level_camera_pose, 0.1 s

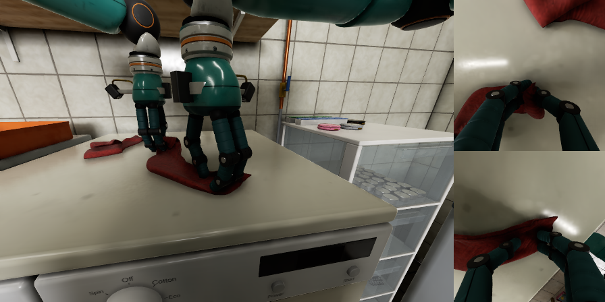R -22 102 204, 1 100 0, 70 -1 -71, 25, tips 0 -22 145, 12 20 146, -12 20 146. L -160 94 343, 1 100 0, -6 0 100, 0, tips 0 9 145, 12 -4 147, -12 -4 146. Base. Head -10 18. Camera 120, 0 31 95, 100 0 0
R495525301501600500570499429025t500500500i500500500m500500500 L460524336501600500494500600000t500500500i500500500m500500500 B500500500 E500500

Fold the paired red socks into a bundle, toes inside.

R495526300501600499570499429026t500501500i500500501m500501500 L460524336501600500493500600000t500472483i500524487m500520489
